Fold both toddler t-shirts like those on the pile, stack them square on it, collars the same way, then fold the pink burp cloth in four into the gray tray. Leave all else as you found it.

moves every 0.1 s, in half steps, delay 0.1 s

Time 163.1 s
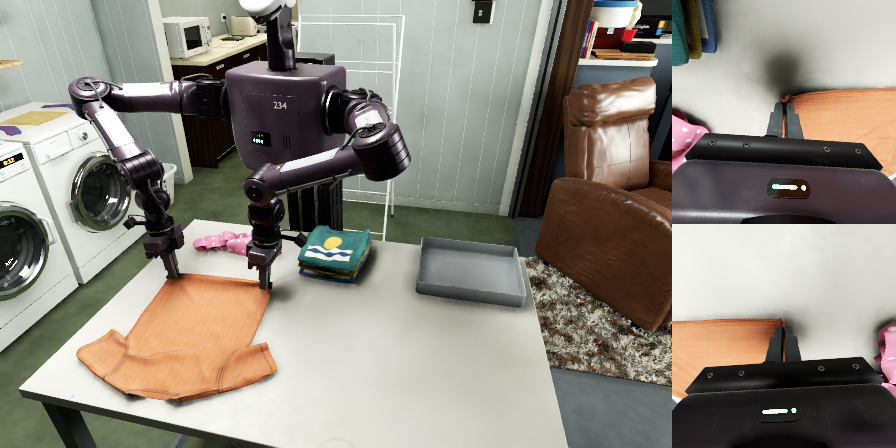C530 R389671484508599489516509598003e339567538 L450672472488599496476494403004e519571446

R512502523499502502500 L508502518499502502500
R512502523497502500500 L508502518497502500500
R509502523497502500500 L508502518497502500500
R507502522497502500500 L508502518496502502500
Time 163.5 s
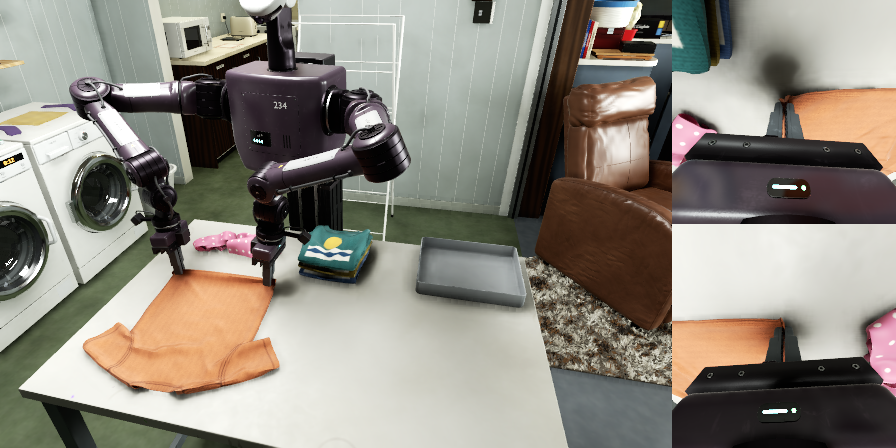C530 R391672488507599488517511598003e338568541 L452672475488599494475491404004e518572446

R509504521496502502500 L508504518496502502500
R509504521496502502500 L507504519496502502500
R509504521496502502500 L507504517494502500500
R507504517494502500500 L507504517494502500500e483500498
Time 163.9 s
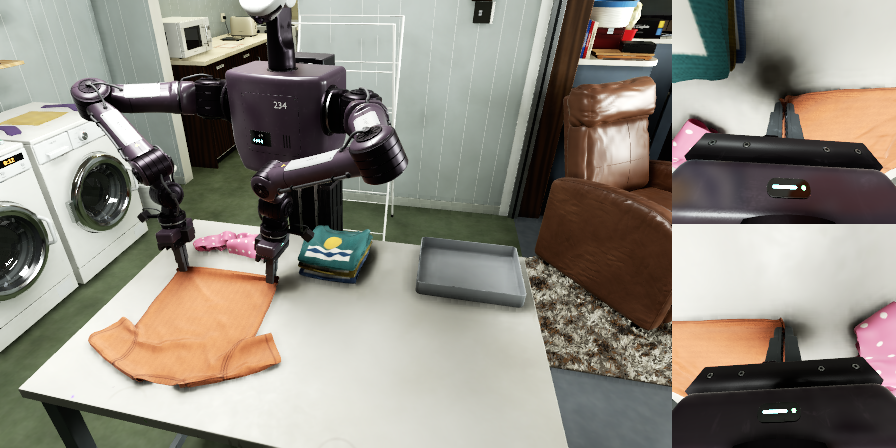C530 R392673492506599485518514597003e337570544 L453673479487599491474488404004e517573446

R504502511 Le490496499
Re499504504
L502500501
hold
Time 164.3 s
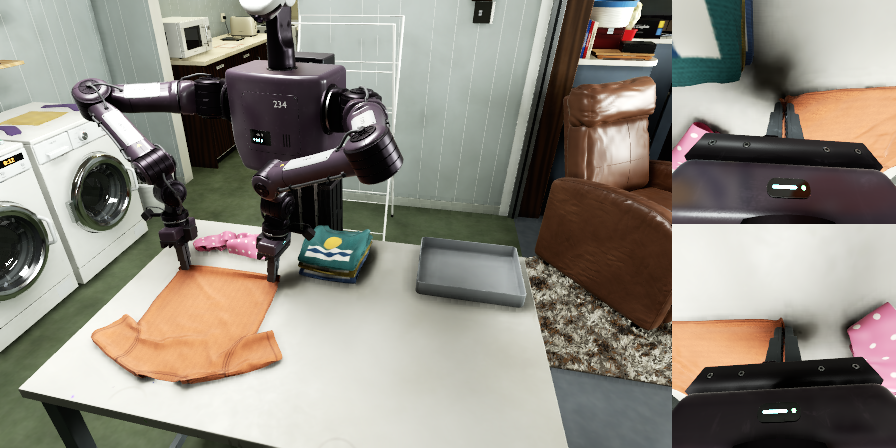C530 R392673493506598483519516597003e336571546 L453674480486599490473487405004e515573446

hold
R502498501500500500511 L503500503500500500510
R503498505 L503500505
R504498511502500501521 L504498511503500500520
R504498514504500501500 L504496514
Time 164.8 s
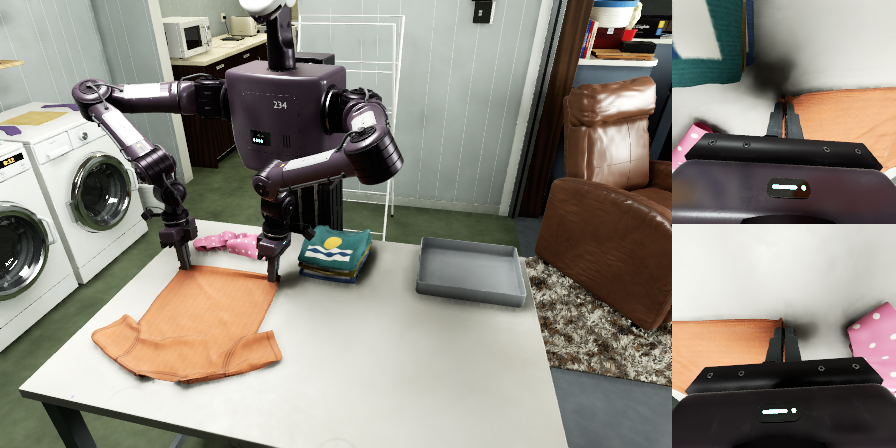C530 R393673494506598483519515597003e336571546 L453674480487599491473487404004e515573446

R505496512504500498523 L505496515503500500529
R505494512 L505496515504500498500
R505492515503500500500 L504494514
R506492518504500501500 L505494515503500500500
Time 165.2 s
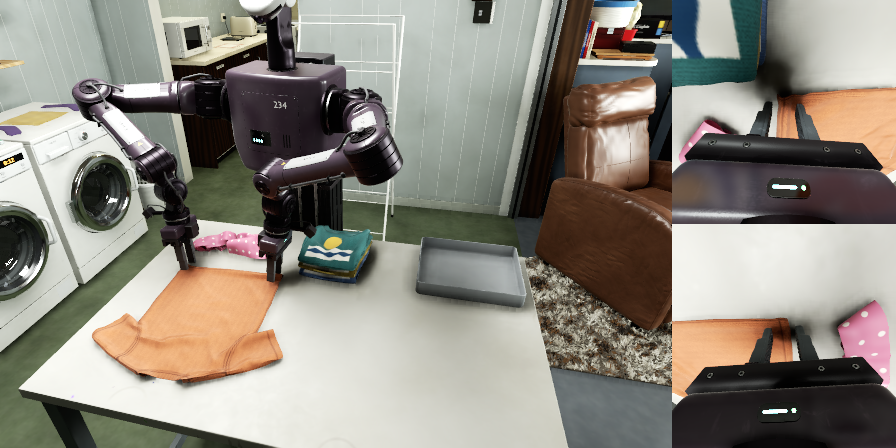C530 R393673497507599486519513597032e336570547 L454673483487599493473490404033e514573446

R506492518503500500500 L507492519503500500500
R506484518503500500500 L507484519503500500500
R504470517503500500500 L504470514503500500500
R503448505504500498500 L502448504504500498500
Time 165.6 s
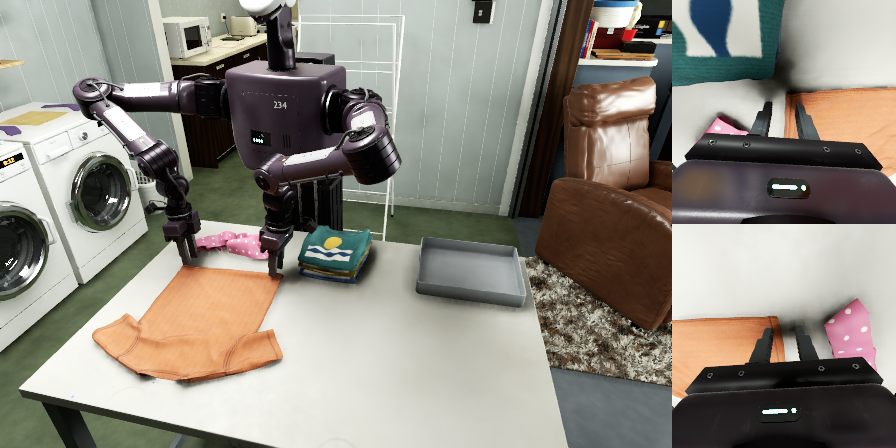C530 R394668501507599488519510598032e335569549 L455669487487599496473492404033e515571446

R500430494 L501430496504500498500
R497420482503500500500 L497422485503500500500
R497422476504500501500 L497424476503500500500e537448509
R497436476506500500500 L497434476504500498500
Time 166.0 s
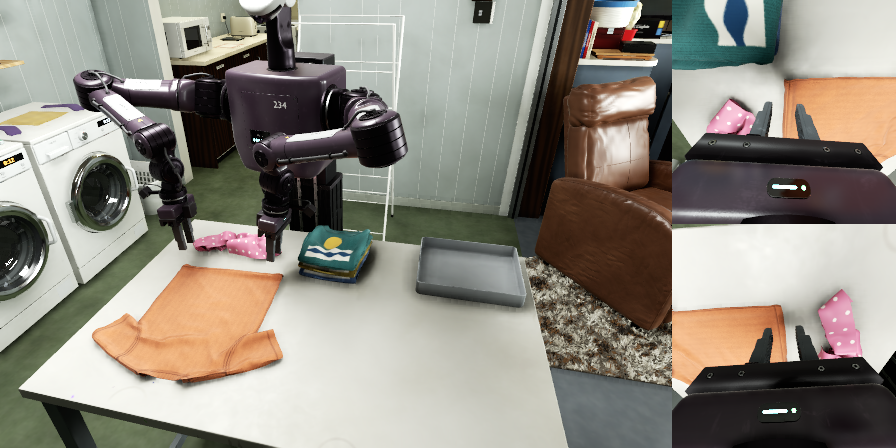C530 R393652498508599491519507598032e336562551 L454653484488599498473495404033e521561447

R497452479 L497450479504500498500
R499474489 L498474487503500500500
L500492497
R502498501
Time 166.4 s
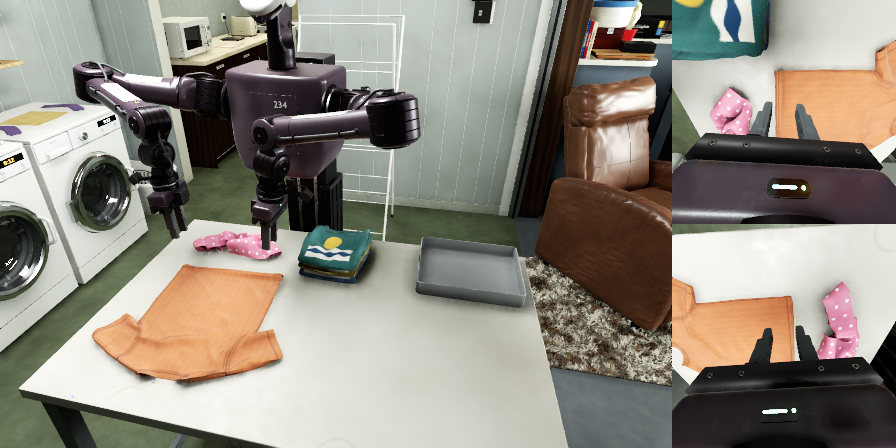C530 R393646494508599493519506598032e337560550 L454646481489599501473498404033e524557448

hold
hold
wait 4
B499501496
L502500501 B496502484
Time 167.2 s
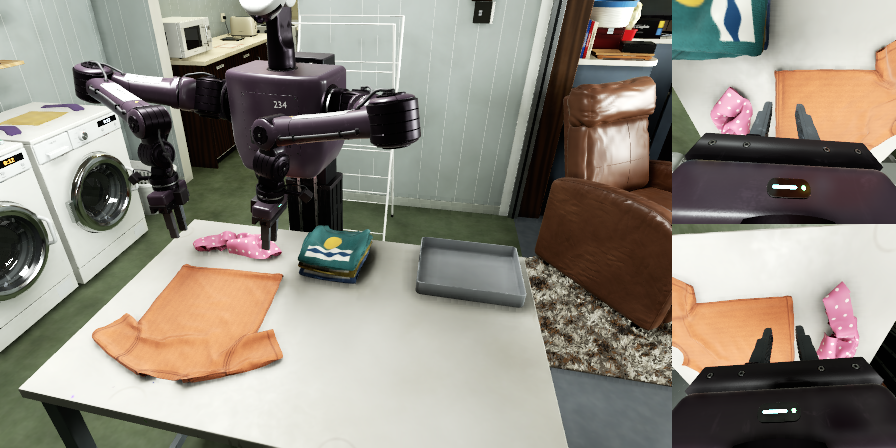C530 R393646495508599493519506598032e337560550 L453646481489599501473497404033e524557448

L503500503 B492504467
B489506451
B486508440
B485509435
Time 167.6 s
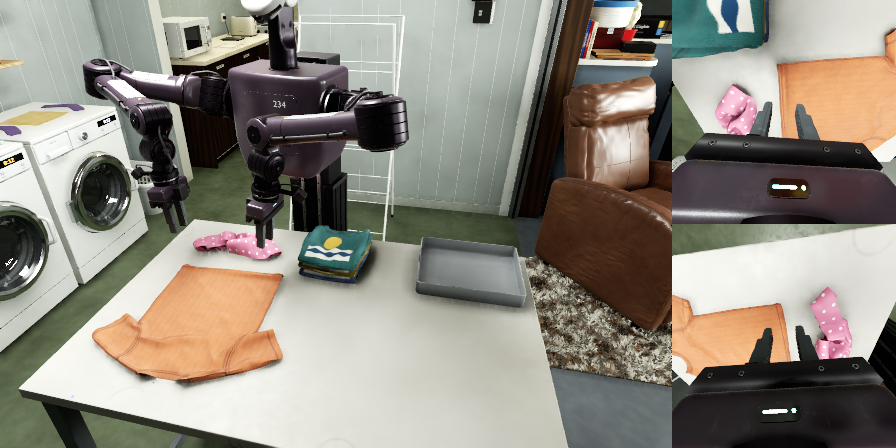C530 R389646509507599492532506594032e341560571 L447647487489599502460497408033e512557445

B485510436
B486509440
B488507449
B491505464
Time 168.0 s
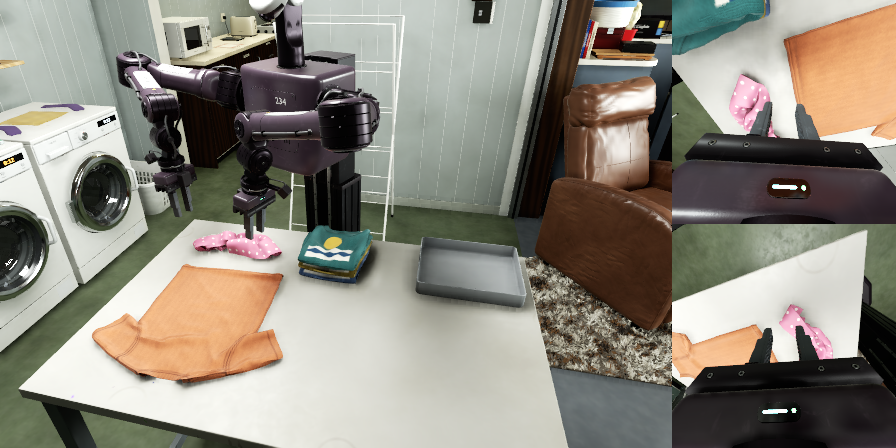C530 R387646526506599490548506588032e351560598 L441646495489599504445497416033e497557442

B495502481
hold
hold
hold
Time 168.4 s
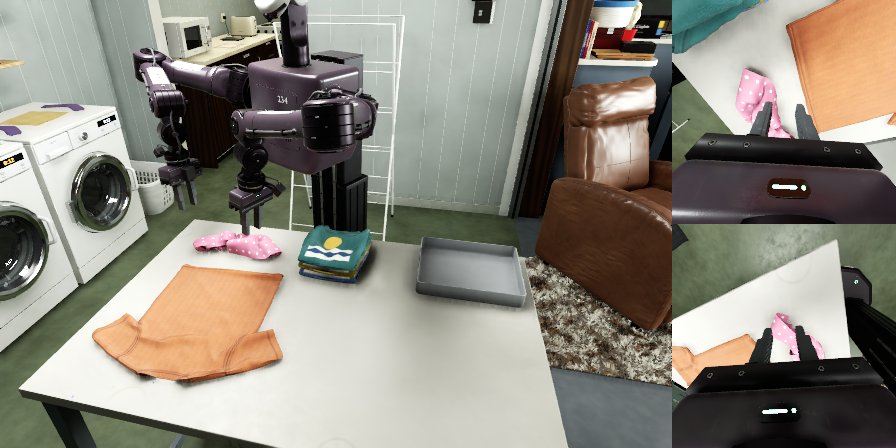C530 R387646532505599490552506585032e354560603 L440647498490599504441497419033e494557443

hold
hold
R507498495500492503500 L502498494500490500500
R509500487499486504500 L502498486502480501500
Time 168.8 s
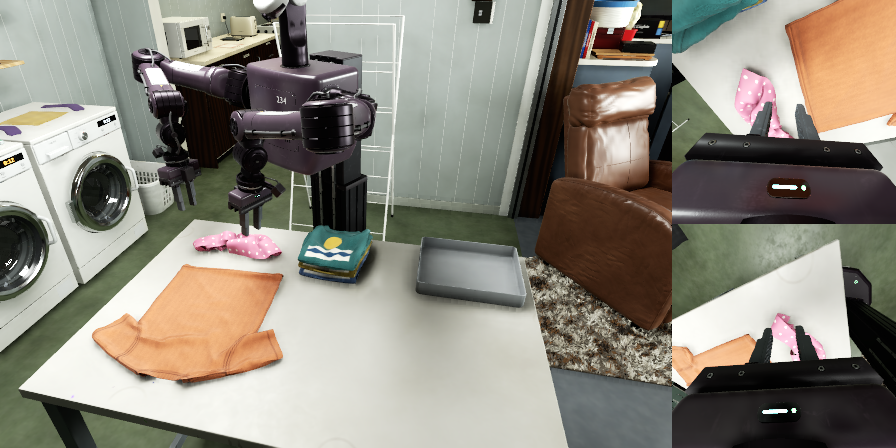C530 R388646531505599490550506587032e354559602 L440646497490599504444497417033e495557442

R510500479499482504500 L503498479502476501500
R514498478499482504500 L504498477502474501500
R518498476499480504500 L504498474500472503500
R519500475500480506500 L505498473499472502500
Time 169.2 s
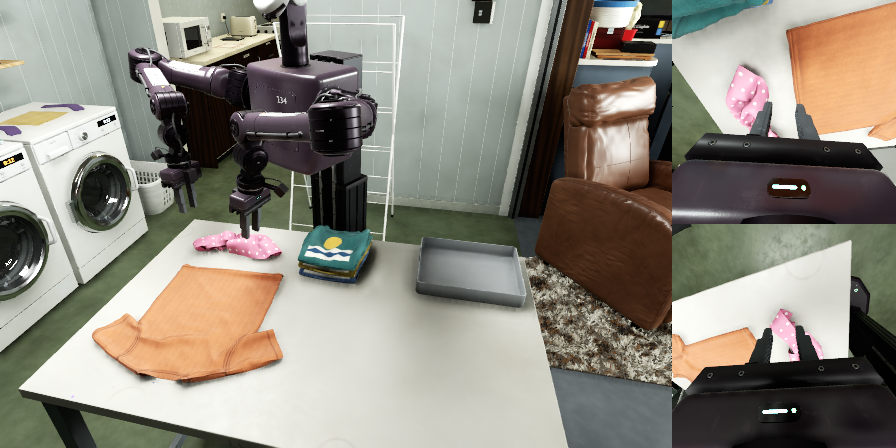C530 R390646527503599490539508592032e353558595 L440646493488599503459498409033e500559441

R522500474499478507500 L505498470500472500500
R524500473498478506500 L505498464502470501500e528490501
R528500471499478504500 L507498464502468501500e530480502
R529500470499478504500 L507498464500468503500e530486502
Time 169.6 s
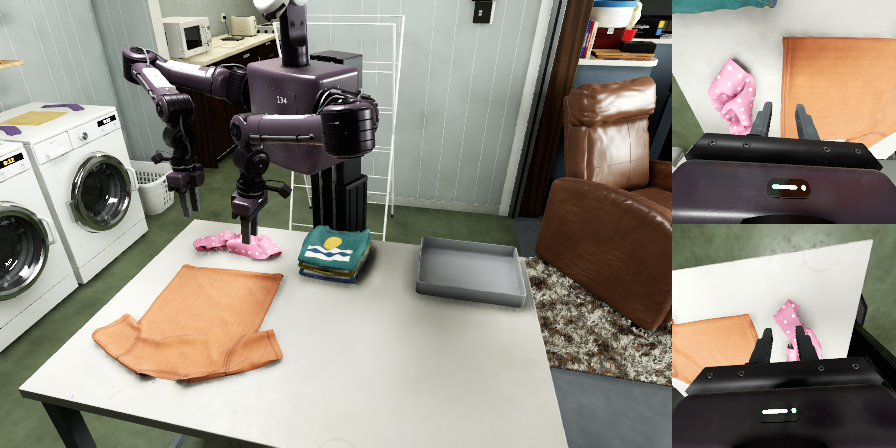C530 R395646520500600490521510597032e354556584 L441646484487599501483498401033e506557441

R532500469499476507500 L507500461499468502500e528500498
R531502471499478507500 L507498461500470500500
R519500482499486504500e503508469 L507498477502482501500
Re495522493 L502500494500494500500
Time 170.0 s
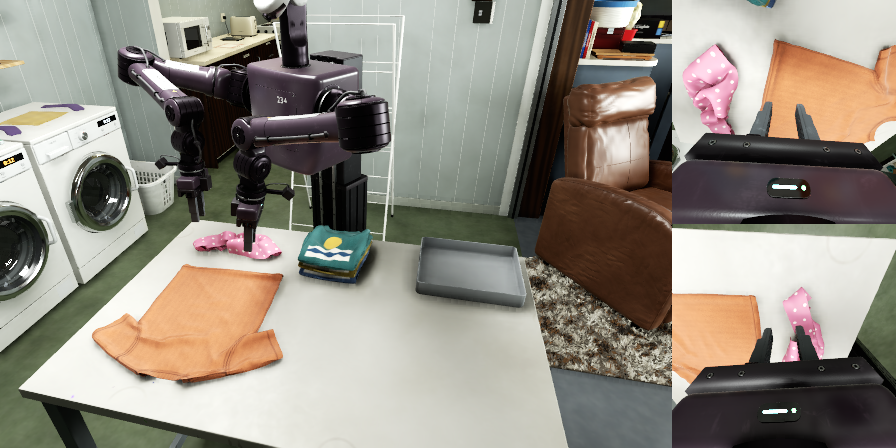C530 R401647514497599490506511599032e356555573 L442646477486599498503499400033e512557441

Re492530503
R508500497500494500500 L501500493500490500500
R524502478499484504500e514486459 L506500471500476503500
R537504466499476507500e525466440 L514500456500468503500
